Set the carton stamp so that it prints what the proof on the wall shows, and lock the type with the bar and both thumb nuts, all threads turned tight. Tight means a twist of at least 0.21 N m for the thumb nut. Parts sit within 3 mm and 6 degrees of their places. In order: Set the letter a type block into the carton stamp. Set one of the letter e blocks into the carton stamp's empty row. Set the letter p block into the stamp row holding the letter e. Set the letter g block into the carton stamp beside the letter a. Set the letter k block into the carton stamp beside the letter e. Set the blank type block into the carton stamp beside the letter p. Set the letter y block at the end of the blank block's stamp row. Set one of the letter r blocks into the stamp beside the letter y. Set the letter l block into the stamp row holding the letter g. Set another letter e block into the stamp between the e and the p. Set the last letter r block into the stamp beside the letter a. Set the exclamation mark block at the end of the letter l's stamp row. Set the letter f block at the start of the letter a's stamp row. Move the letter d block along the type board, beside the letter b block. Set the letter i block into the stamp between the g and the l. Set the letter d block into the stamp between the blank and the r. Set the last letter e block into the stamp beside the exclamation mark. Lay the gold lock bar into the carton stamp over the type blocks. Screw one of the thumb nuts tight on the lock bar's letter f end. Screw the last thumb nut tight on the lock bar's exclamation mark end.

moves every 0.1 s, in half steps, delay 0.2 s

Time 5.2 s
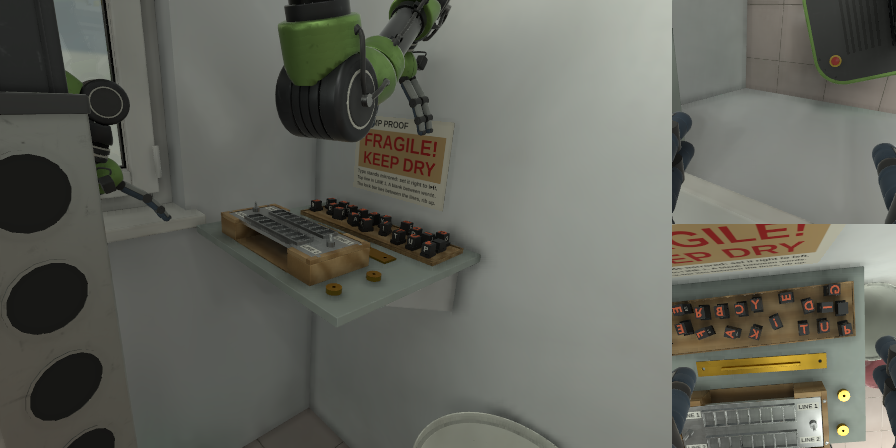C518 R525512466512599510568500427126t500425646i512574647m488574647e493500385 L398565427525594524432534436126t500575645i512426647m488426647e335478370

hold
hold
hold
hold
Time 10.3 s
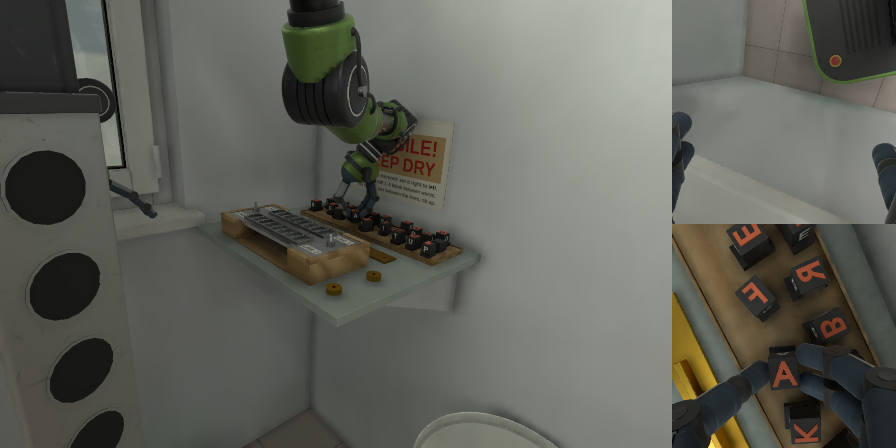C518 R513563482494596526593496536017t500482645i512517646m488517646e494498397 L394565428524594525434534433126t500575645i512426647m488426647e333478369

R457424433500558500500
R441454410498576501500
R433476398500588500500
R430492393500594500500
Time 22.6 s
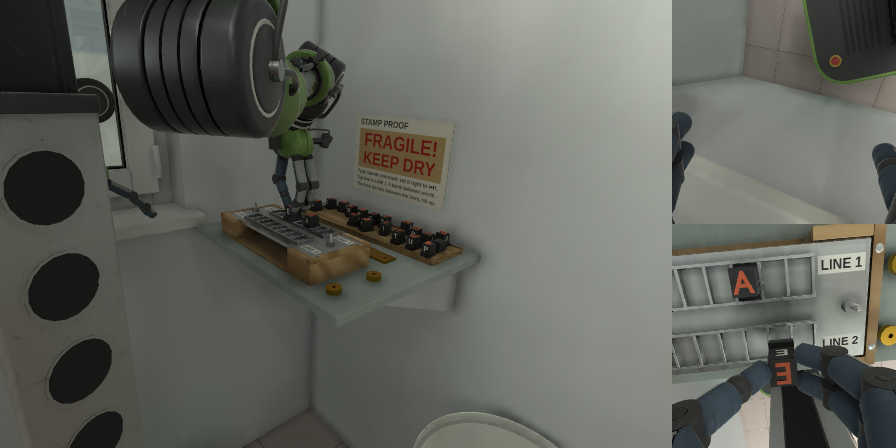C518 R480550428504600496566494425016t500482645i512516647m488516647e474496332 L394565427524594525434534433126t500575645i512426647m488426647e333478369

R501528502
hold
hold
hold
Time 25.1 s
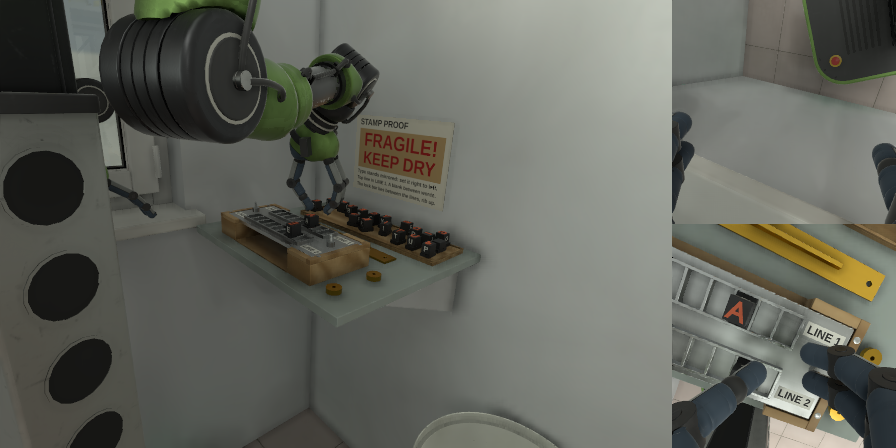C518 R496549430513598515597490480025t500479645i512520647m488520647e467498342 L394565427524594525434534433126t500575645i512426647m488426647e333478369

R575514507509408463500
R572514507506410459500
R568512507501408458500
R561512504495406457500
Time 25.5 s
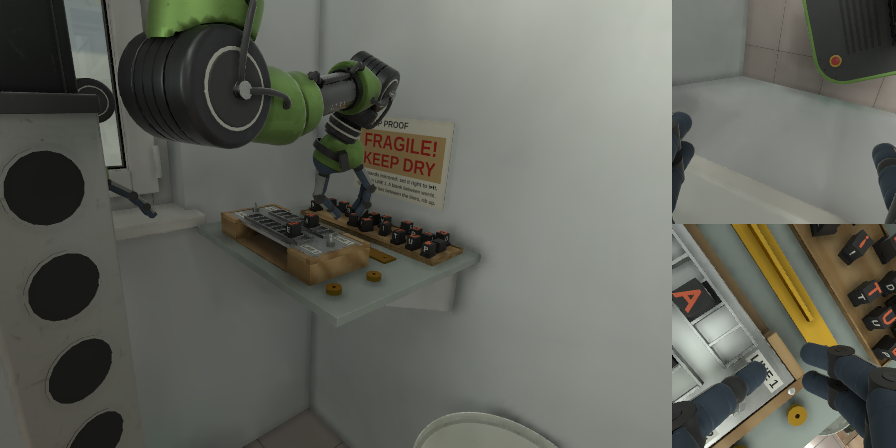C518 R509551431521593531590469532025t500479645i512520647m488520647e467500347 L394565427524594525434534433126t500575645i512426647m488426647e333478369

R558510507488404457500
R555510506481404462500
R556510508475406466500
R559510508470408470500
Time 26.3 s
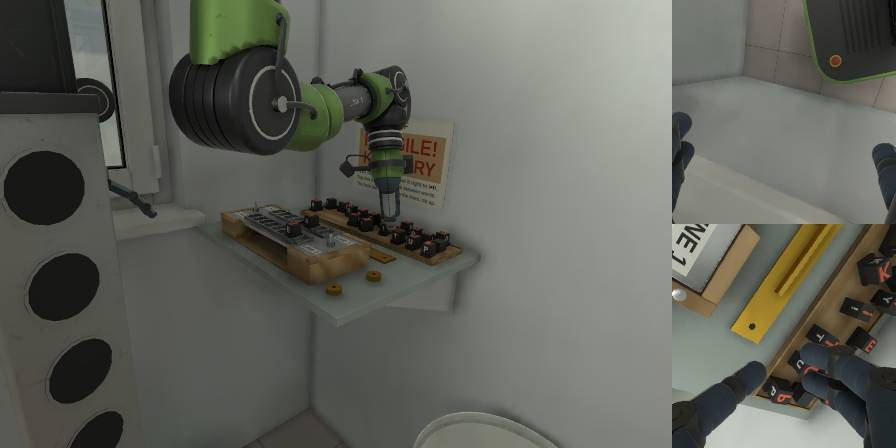C518 R531555434517593534494467594025t500479645i512520647m488520647e475503359 L394565427524594525434534433126t500575645i512426647m488426647e333478369

R571512508464414493500
R566510508467418498500
R558508507471430503500
R545506506475446505500
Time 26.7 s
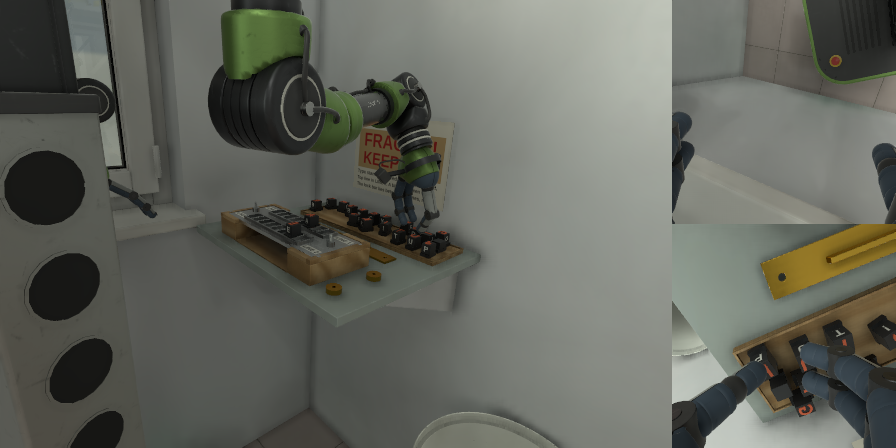C518 R543557436506598519445488583025t500479645i512520647m488520647e481503369 L394565427524594525434534433126t500575645i512426647m488426647e333478369

R527504504483468504500
hold
hold
R499498498500500500500
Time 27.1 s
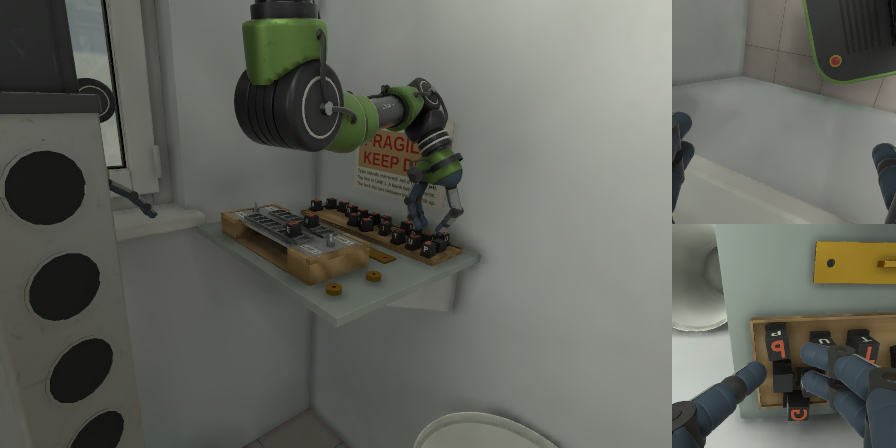C518 R549558436500600508427495568025t500479645i512520647m488520647e485503374 L394565427524594525434534433126t500575645i512426647m488426647e333478369

hold
hold
R502518499497498502500t500498500i500502500m500502500
R502536499495498503500
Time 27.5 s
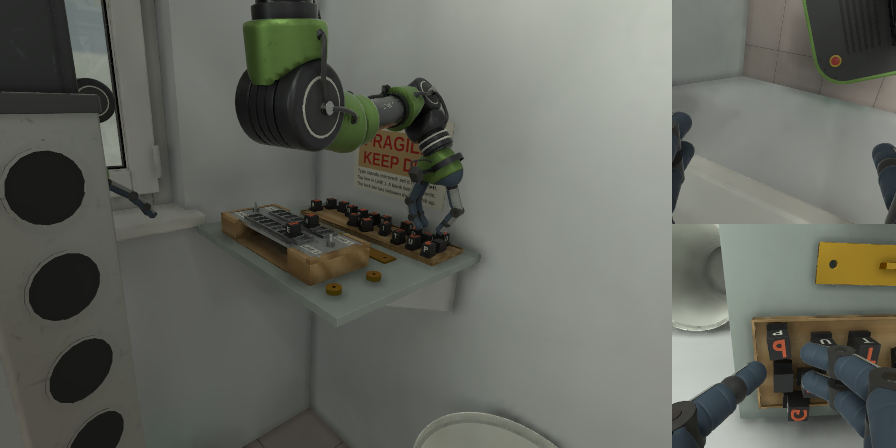C518 R549558436500600508427495568025t500479645i512520647m488520647e485503374 L394565427524594525434534433126t500575645i512426647m488426647e333478369

R501548497492498506500
R501546497493498504500
R501530497495498503500
hold
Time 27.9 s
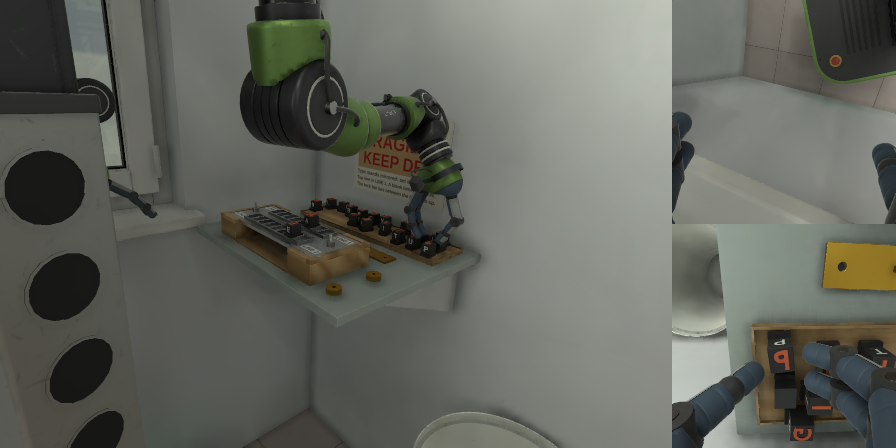C518 R549565436498600504426495567028t500477645i512522647m488522647e486503376 L394565427524594525434534433126t500575645i512426647m488426647e333478369

hold
R499500498
hold
R500500500t500504500i500495500m500496500
R500502500t500505500m500495500
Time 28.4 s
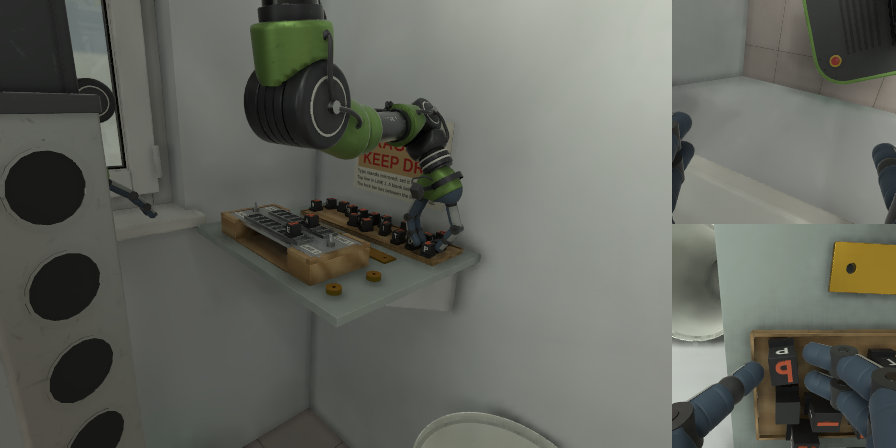C518 R549567436497600503426496567028t500477645i512522647m488522647e487503377 L394565427524594525434534433126t500575645i512426647m488426647e333478369

Ri500495500m500495500
Rt500505500i500494500m500495500
Rt500505500i500494500m500495500
Rt500499500i500499500m500498500
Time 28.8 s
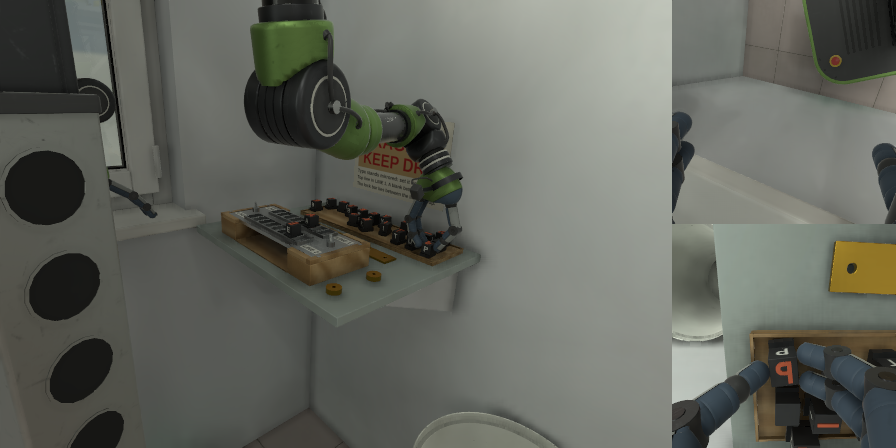C518 R549567436497600503426496567019t500481645i512517647m488517647e487503377 L394565427524594525434534433126t500575645i512426647m488426647e333478369

R499492498502500499500t500503499i500497499m500497499
R499474498510496493500t500505498i500497498m500497498
R498448497520494487500t500507498i500496498m500496498
R492416496525498483500t500506498
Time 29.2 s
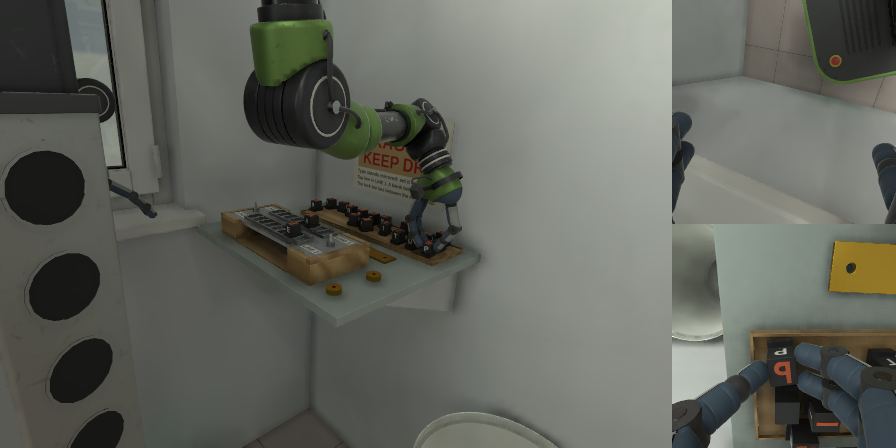C518 R549566436498600505425495566017t500481646i512516647m488516647e486503376 L394565427524594525434534433126t500575645i512426647m488426647e333478369

R479396495526510485500
R459406496529536490500m500496499
R436436498532562498500
R422466500535580505500
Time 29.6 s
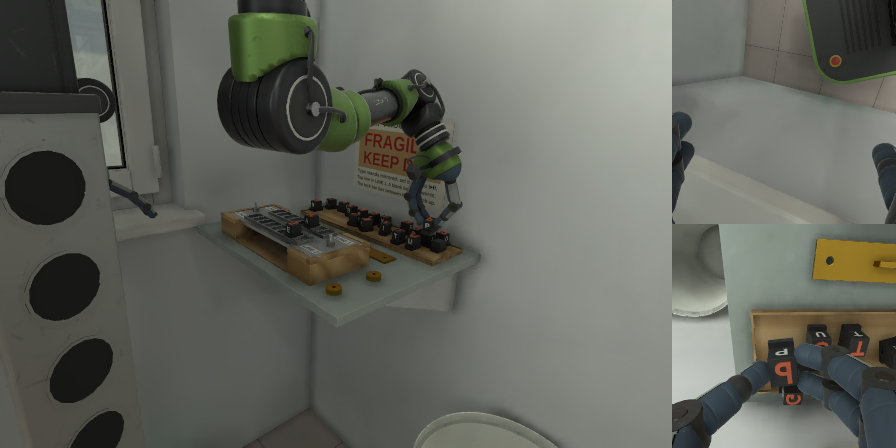C518 R546550436508598520428492569017t500482645i512516647m488516646e480503367 L394565427524594525434534433126t500575645i512426647m488426647e333478369

R418486500538586510500
R417498498540586516500
R418502497542584520500
R423502497542588527500
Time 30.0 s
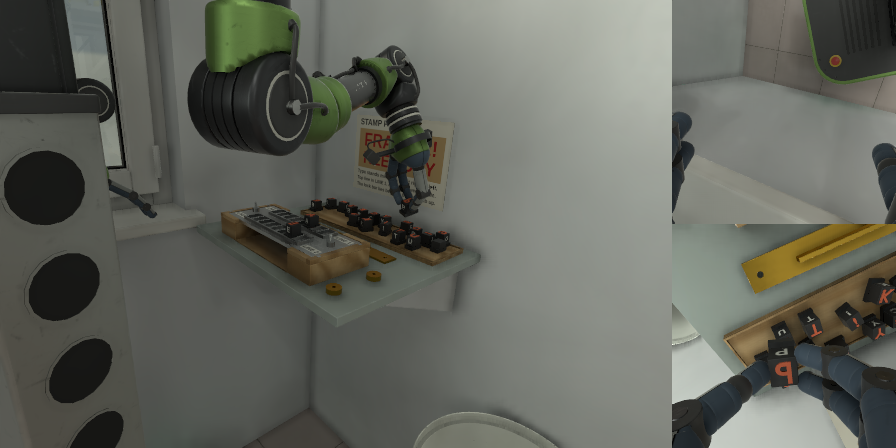C518 R533546436518592536470471591017t500482645i512516647m488516647e475503358 L394565427524594525434534433126t500575645i512426647m488426647e333478369

R431500498540590534500
R437500499535594541500
R441502502529594546500
R439502503521594549500
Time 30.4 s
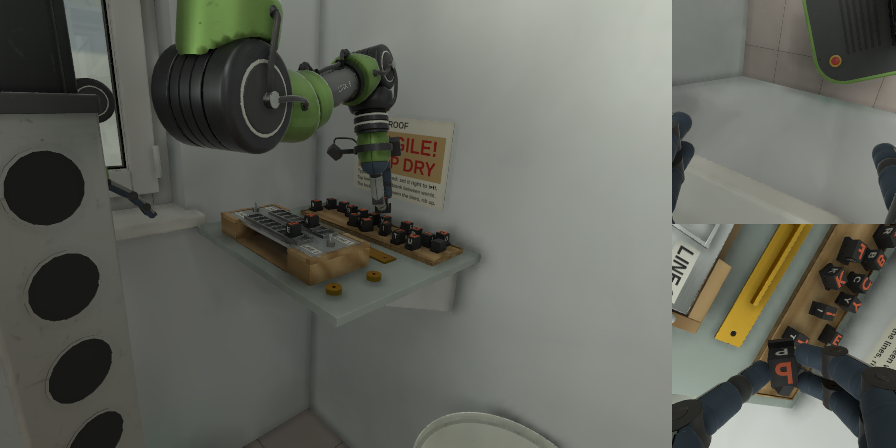C518 R520546436525585546525449582017t500482645i512516647m488516647e471501350 L394565427524594525434534433126t500575645i512426647m488426647e333478369

R437500504515592550500
R432500503508588550500
R427498503499584549500
R423498504494584545500
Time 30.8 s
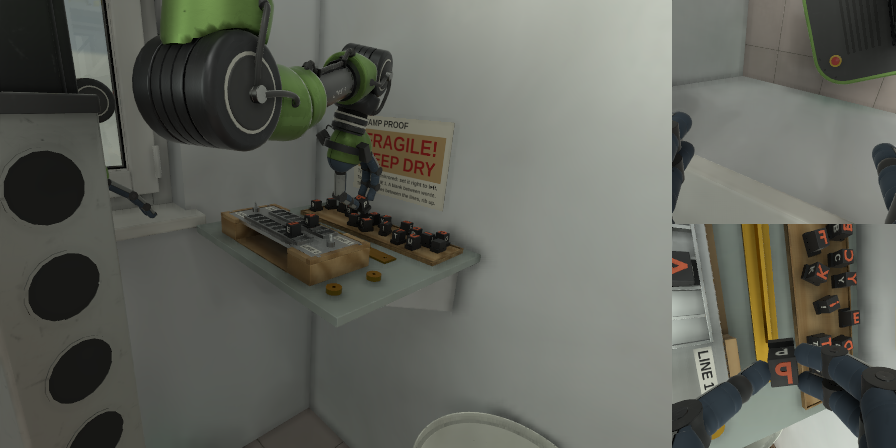C518 R509546436525588540577457547017t500482645i512516647m488516647e469500347 L394565427524594525434534433126t500575645i512426647m488426647e333478369

R421498505490584543500
R421500505490586538500
R421500505489586537500
R423500504485588532500
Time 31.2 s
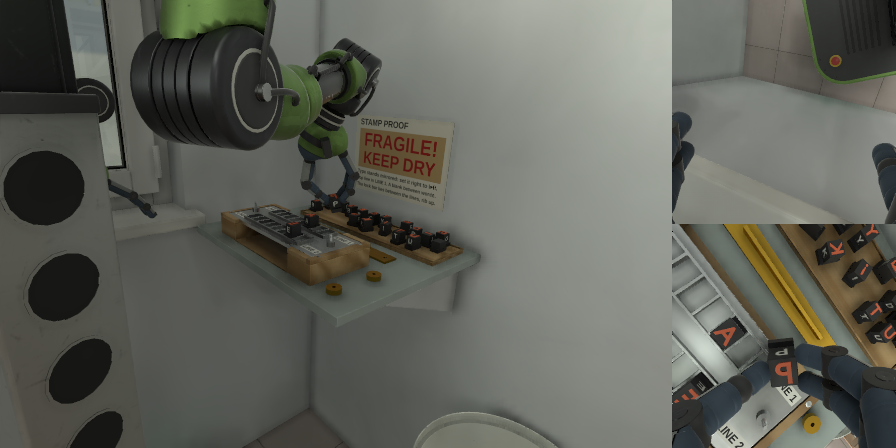C518 R496545437518595525598480503017t500482645i512516647m488516647e471500344 L394565427524594525434534433126t500575645i512426647m488426647e333478369

R423498504483588528500
R423498504482588524500
R426502504482584520500
R439510503484570516500
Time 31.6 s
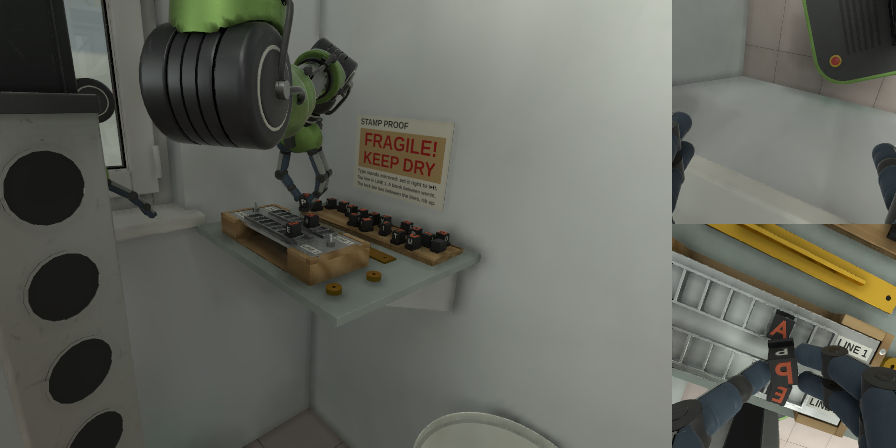C518 R482545437511599507588494453017t500482645i512516647m488516647e475499341 L394565427524594525434534433126t500575645i512426647m488426647e333478369

R455518501488552511500
R474518501493530507500
hold
hold
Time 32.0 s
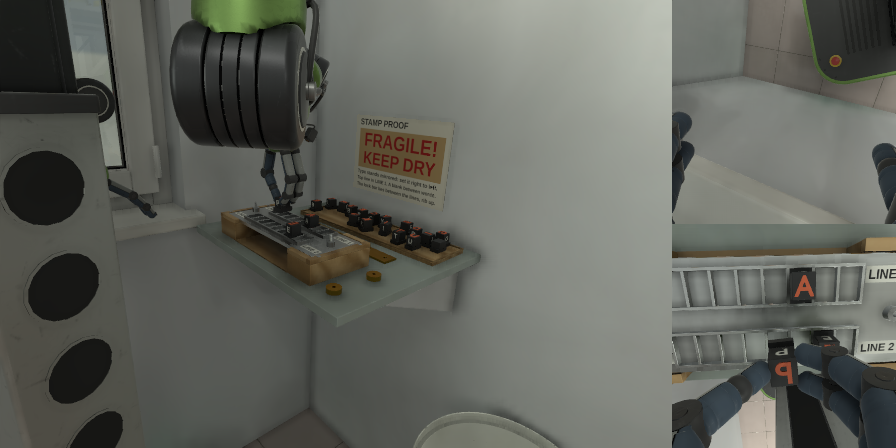C518 R473548437504600496567495426017t500482645i512516647m488516647e480499341 L394565427524594525434534433126t500575645i512426647m488426647e333478369

hold
hold
R502522499500502500500
R502542499
R502552499
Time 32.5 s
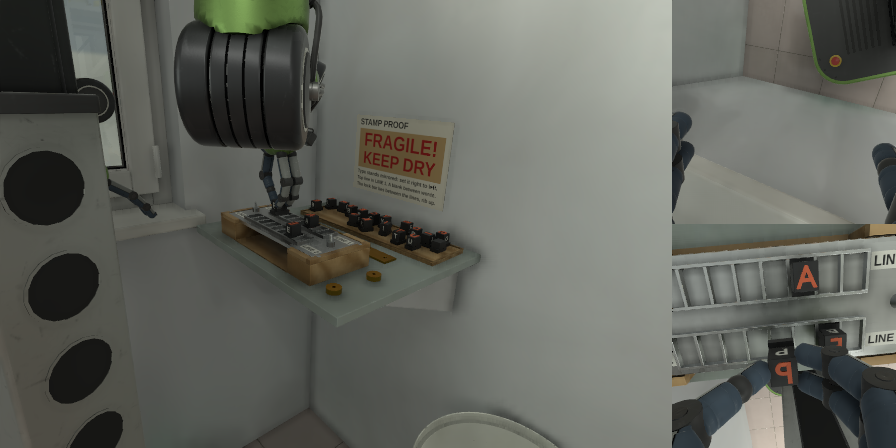C518 R472549437503600496566495425017t500482645i512516647m488516647e480499341 L394565427524594525434534433126t500575645i512426647m488426647e333478369

R500544500502502499500
R500528500
hold
hold
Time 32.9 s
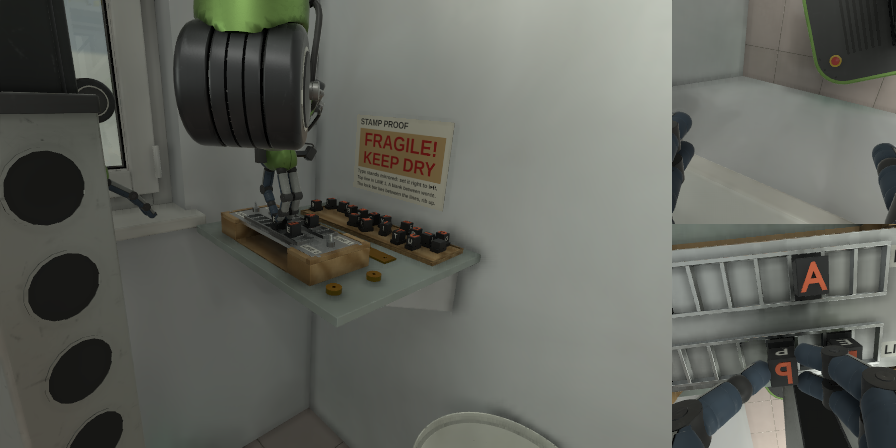C518 R472557437504600496565495424017t500482645i512516647m488516647e480499340 L394565427524594525434534433126t500575645i512426647m488426647e333478369

hold
Rt500504499i500497499m500497499
R500502500t500501500i500499500m500499500
R502500499t500499500i500501500m500501500
R502494499t500498500i500502500m500502500
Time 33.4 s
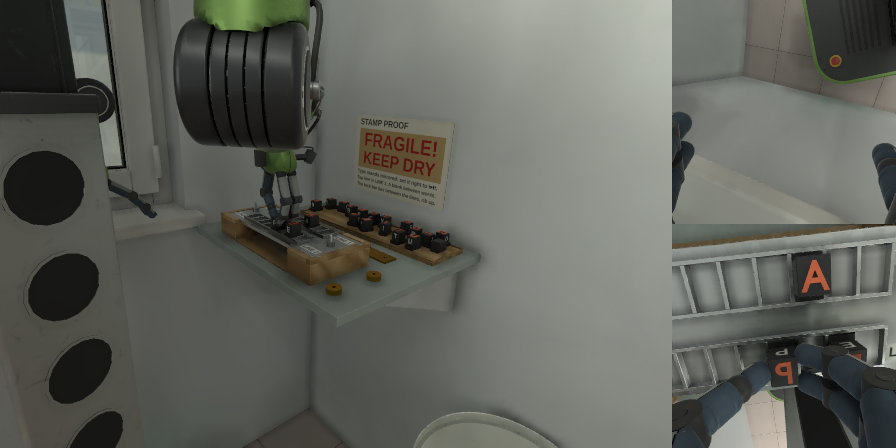C518 R472557437504600496565495424017t500482645i512516647m488517647e480499340 L394565427524594525434534433126t500575645i512426647m488426647e333478369

R502474499t500496500i500503500m500503500
R503454501500496500500t500496500i500504500m500505500
R522444504503478498500t500494500i500507500m500507500
R546448507507456496500t500495500
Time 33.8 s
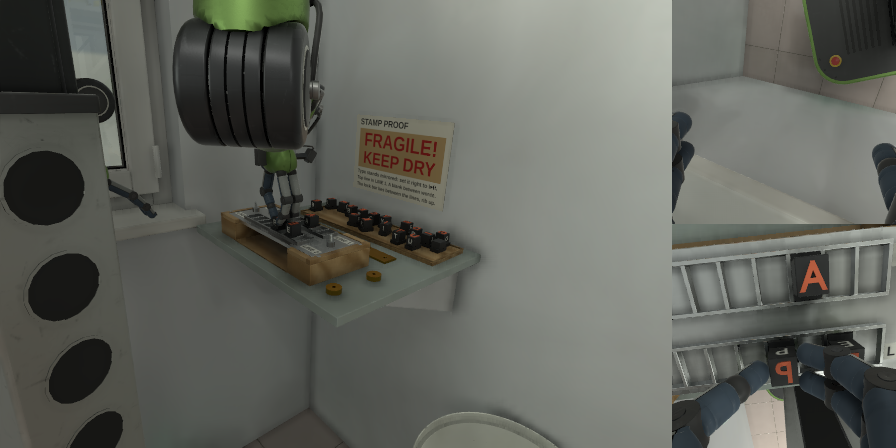C518 R473555437504600496565495424022t500480646i512519647m488519647e480499340 L394565427524594525434534433126t500575645i512426647m488426647e333478369

R573470511512432492500
R589492514515418487500m500501500
R597508514516410482500
R598514516514408478500
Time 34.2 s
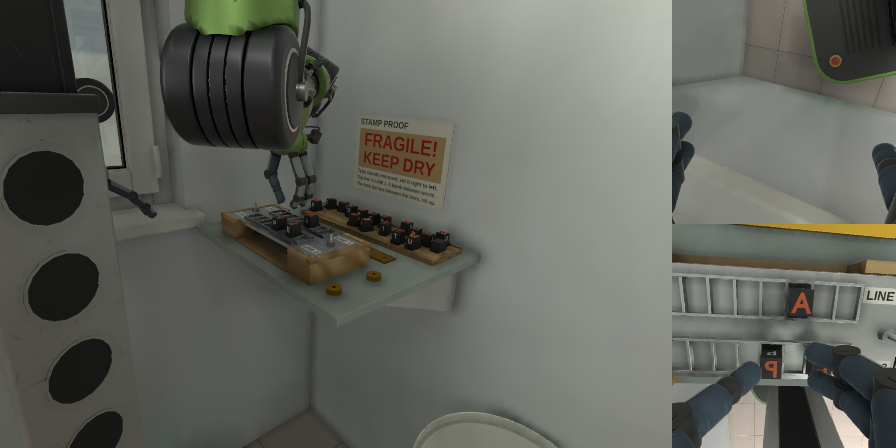C518 R481547439507600503583496445033t500474646i512525647m488525647e475500344 L394565427524594525434534433126t500575645i512426647m488426647e333478369

R598514516513408472500
R598514516510410469500
R597514514509412463500
R595514515506412459500
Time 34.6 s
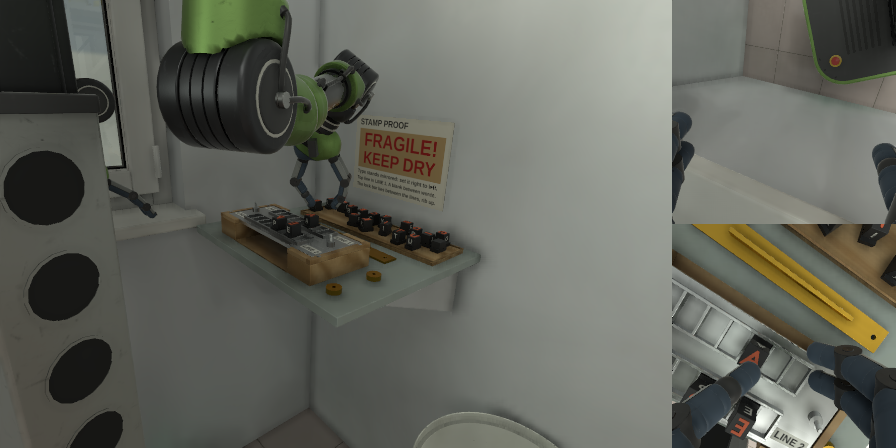C518 R498550442515597518599486496034t500474646i512525647m488525647e474502353 L394565427524594525434534433126t500575645i512426647m488426647e333478369

R587514514501412456500
R580514511496410452500
R573512511490408453500
R571510512484406455500
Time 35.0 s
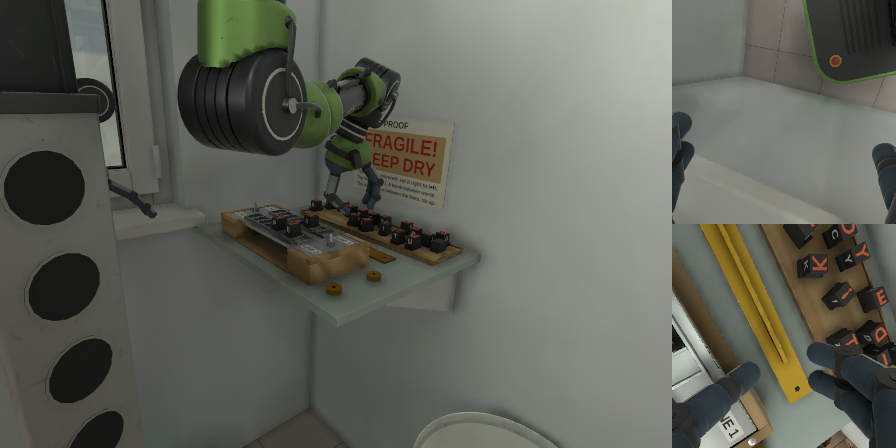C518 R515552445524592532582463544034t500474646i512525647m488525647e476503359 L394565427524594525434534433126t500575645i512426647m488426647e333478369

R572508514476406461500
R575510514471408464500
R583510516464410469500
R589512517463414474500
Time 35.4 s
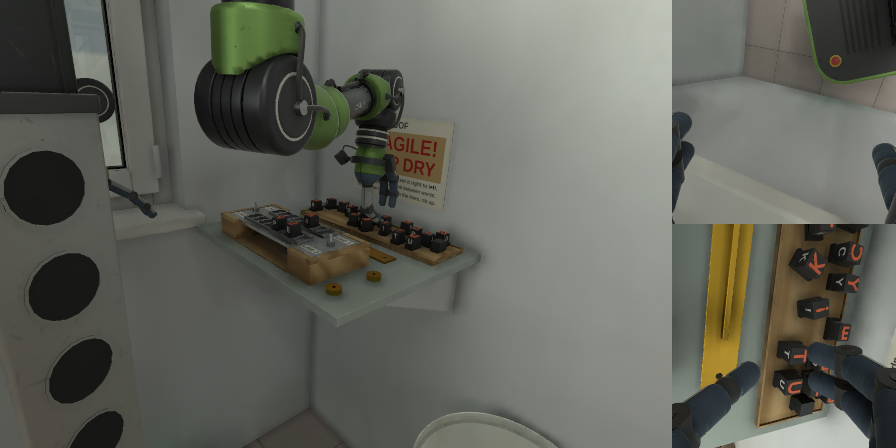C518 R528554447527588538534454582034t500474646i512525647m488525647e479503365 L394565427524594525434534433126t500575645i512426647m488426647e333478369

R592512518463414477500
R593512516463416481500
R592510518467416486500
R588510515469420490500
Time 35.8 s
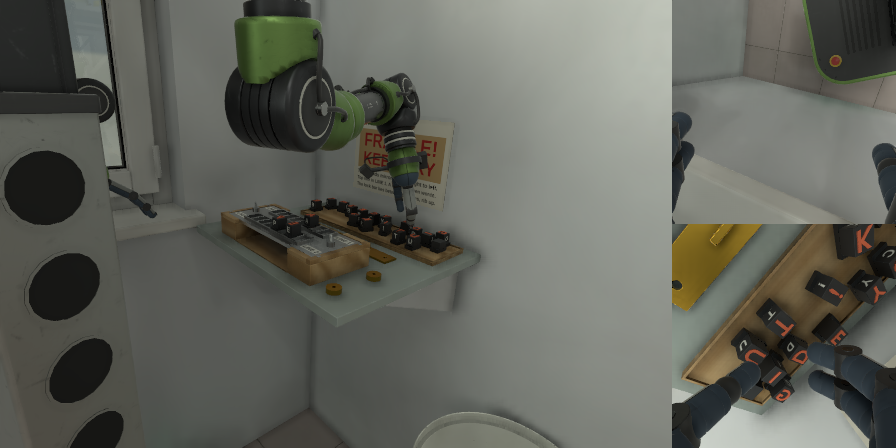C518 R543556450521592532480472594034t500474646i512525647m488525647e485503375 L394565427524594525434534433126t500575645i512426647m488426647e333478369

R575508514472430497500
R558506511476446500500
R534502508484468501500
hold
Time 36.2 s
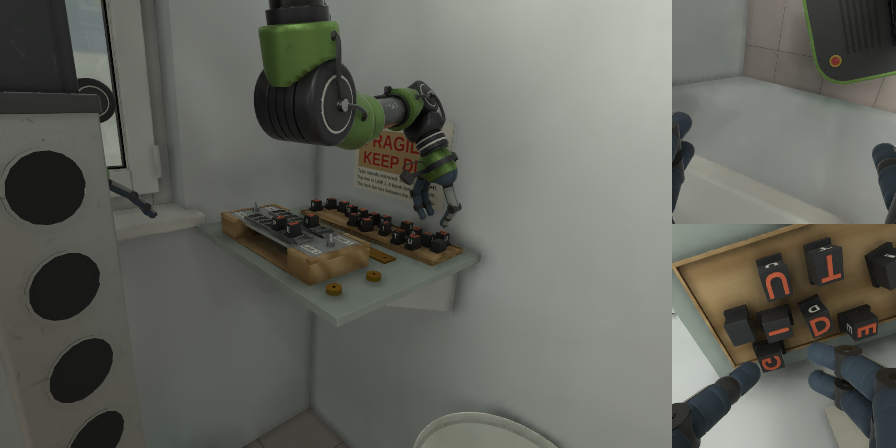C518 R557558452513597522439490579034t500474646i512525647m488525647e491501384 L394565427524594525434534433126t500575645i512426647m488426647e333478369

R503500501
R499500498500498500500
hold
hold
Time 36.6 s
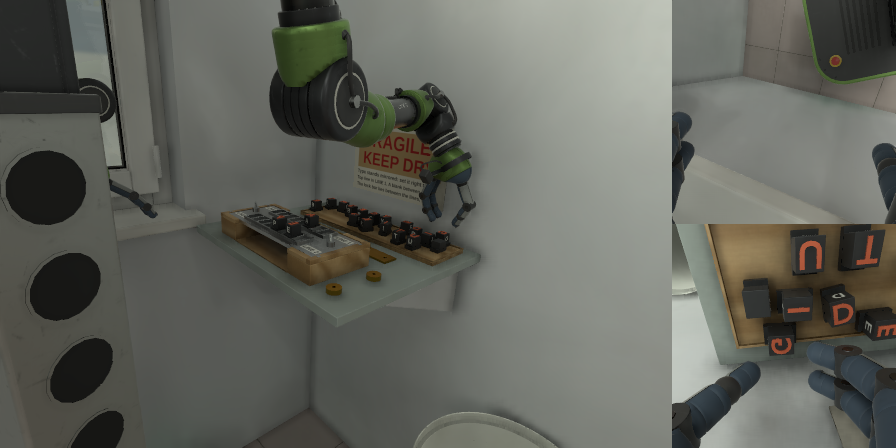C518 R561559453510598518432494573034t500474646i512525647m488525647e493501385 L394565427524594525434534433126t500575645i512426647m488426647e333478369

R500516500497502502500t500503500i500496500m500497500
R500534500493506504500t500504499i500497499m500497499
R500546500492508506500t500503500i500497500m500497500
R500546500491506504500t500503499i500497499m500497499
